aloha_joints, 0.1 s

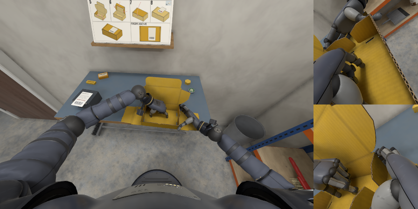R joints -3 44 -29 104 132 -17 -16, 458 -113 892, 8 98 -19, 100 -8 3, 96, tips 17 -36 107, 21 130 107, 4 130 108, -12 131 104, -30 125 83. L joints 51 24 -66 91 78 -65 -39, 472 -15 866, 1 -1 -100, 4 100 -1, 58, tips 12 4 124, 15 -95 126, 6 -43 70, -10 -41 62, -21 -39 57. Torso joints 728. Base. Head 0 52. Camera 120 1 1433, 62 0 -78, 0 -100 0
[0.896, 0.422, -1.159, 1.591, 1.355, -1.128, -0.677, 0.61, 0.012, 0.004, 0.124, 0.015, -0.095, 0.126, 0.006, -0.043, 0.070, -0.010, -0.041, 0.062, -0.021, -0.039, 0.057, -0.046, 0.760, -0.501, 1.824, 2.304, -0.291, -0.285, 1.00, 0.017, -0.036, 0.107, 0.021, 0.130, 0.107, 0.004, 0.130, 0.108, -0.012, 0.131, 0.104, -0.030, 0.125, 0.083, 0.728, 0.000, 0.000, 0.000, 0.000, 0.906]

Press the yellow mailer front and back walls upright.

[0.887, 0.427, -1.184, 1.597, 1.334, -1.102, -0.644, 0.57, 0.015, 0.002, 0.125, 0.015, -0.095, 0.126, 0.006, -0.043, 0.069, -0.010, -0.041, 0.062, -0.021, -0.039, 0.056, -0.043, 0.740, -0.504, 1.783, 2.322, -0.319, -0.272, 1.00, 0.015, -0.036, 0.107, 0.021, 0.128, 0.108, 0.004, 0.131, 0.109, -0.012, 0.131, 0.104, -0.032, 0.124, 0.084, 0.727, 0.000, 0.000, 0.000, 0.001, 0.906]
